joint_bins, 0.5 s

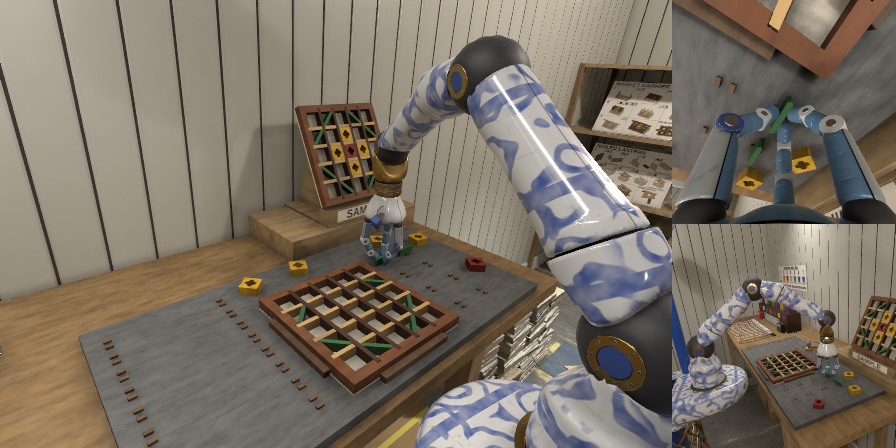R joints 4 43 -12 81 10 57 -28, 592 -110 39, 0 0 -100, 98 18 0, 12, tips 0 -15 147, 10 7 147, -12 8 147. Torso joints 519. Base. Camera -33 403 452, 78 -48 -39, -51 -86 4

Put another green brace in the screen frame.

127 123 127 126 127 134 129 0 128 141 122 118 121 120 142 120 121 128 128 128 128
